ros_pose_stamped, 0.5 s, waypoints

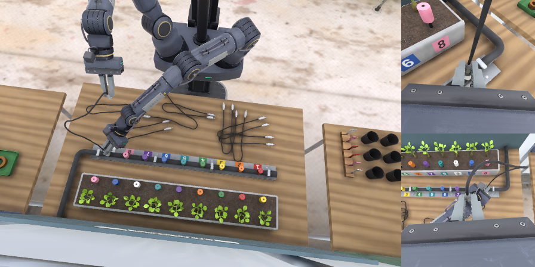R 497 -285 1207, 61 5 -79, 8 -100 0, 10. L 622 -374 881, 58 -54 -61, -68 -73 0, 11. Base. Camera 891 38 1957, -35 1 -94, -10 99 5
right_pose: {position: {x: 0.4973, y: -0.2854, z: 1.2066}, orientation: {x: -0.946, y: -0.035, z: -0.322, w: 0.014}}
right_gripper: {position: 0.0103}
left_pose: {position: {x: 0.6219, y: -0.3742, z: 0.8814}, orientation: {x: 0.834, y: -0.329, z: 0.413, w: 0.160}}
left_gripper: {position: 0.0108}
base: {forward: 0.0000, left: 0.0000, turn_left: 0.000}

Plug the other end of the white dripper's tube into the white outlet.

right_pose: {position: {x: 0.4975, y: -0.2856, z: 1.2064}, orientation: {x: -0.946, y: -0.035, z: -0.322, w: 0.014}}
right_gripper: {position: 0.0000}
left_pose: {position: {x: 0.6222, y: -0.3744, z: 0.8830}, orientation: {x: 0.835, y: -0.330, z: 0.410, w: 0.159}}
left_gripper: {position: 0.0259}
